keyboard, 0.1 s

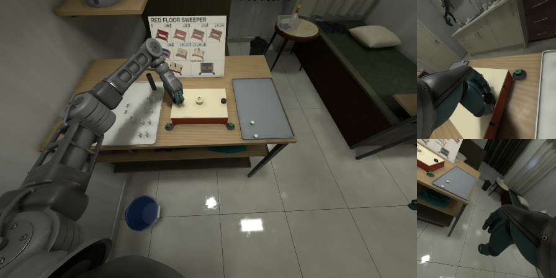R 499 367 -10, 0 100 0, 20 0 98, 36, tips 15 21 124, 24 72 126, 6 72 125, -10 41 66. L -168 525 514, 0 100 0, -75 0 66, 31, tips 15 -24 124, 24 -70 125, 6 -70 125, -10 -41 60. Base. Head 29 61. Camera 1443, 0 88 48, 100 0 0

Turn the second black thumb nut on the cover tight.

L> d1 r1 q12 ring -1 0 1
